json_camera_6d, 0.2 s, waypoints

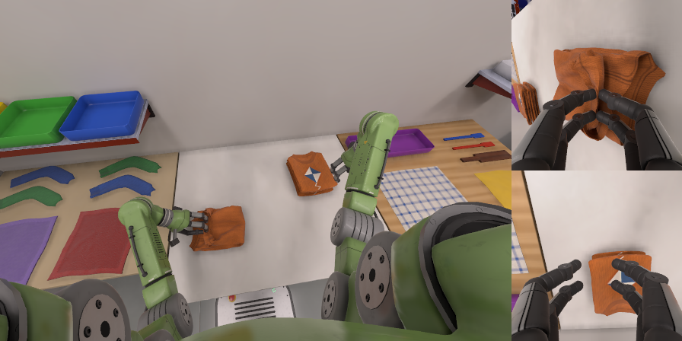R 350 18 746, 0 57 82, -99 11 -8, 44, tips 18 -30 147, 18 30 146, -18 30 146, -18 -30 147. L -205 221 743, 61 38 69, -77 48 41, 0, tips 18 9 144, 18 -7 144, -18 -8 144, -18 7 144. Base. Head -8 55. Camera 1607, 0 -57 -82
{"right": {"position": [0.350, 0.018, 0.746], "rotation": [0.139, 0.811, -0.569, -0.990, 0.112, -0.083], "gripper": 0.044, "thumb": [0.018, -0.030, 0.147], "index": [0.018, 0.030, 0.146], "middle": [-0.018, 0.030, 0.146], "ring": [-0.018, -0.030, 0.147]}, "left": {"position": [-0.205, 0.221, 0.743], "rotation": [0.176, 0.788, -0.590, -0.773, 0.482, 0.413], "gripper": 0.000, "thumb": [0.018, 0.009, 0.144], "index": [0.018, -0.007, 0.144], "middle": [-0.018, -0.008, 0.144], "ring": [-0.018, 0.007, 0.144]}, "base": [0.000, 0.000, 0.000], "head": [-0.141, 0.960]}

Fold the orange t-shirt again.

{"right": {"position": [0.351, 0.018, 0.746], "rotation": [0.139, 0.810, -0.569, -0.990, 0.111, -0.084], "gripper": 0.044, "thumb": [0.018, -0.030, 0.146], "index": [0.018, 0.030, 0.146], "middle": [-0.018, 0.030, 0.146], "ring": [-0.018, -0.030, 0.147]}, "left": {"position": [-0.205, 0.221, 0.743], "rotation": [0.181, 0.786, -0.591, -0.778, 0.482, 0.403], "gripper": 0.000, "thumb": [0.018, -0.013, 0.132], "index": [0.018, 0.024, 0.124], "middle": [-0.018, 0.025, 0.123], "ring": [-0.018, -0.026, 0.122]}, "base": [0.001, 0.000, 0.000], "head": [-0.135, 0.958]}
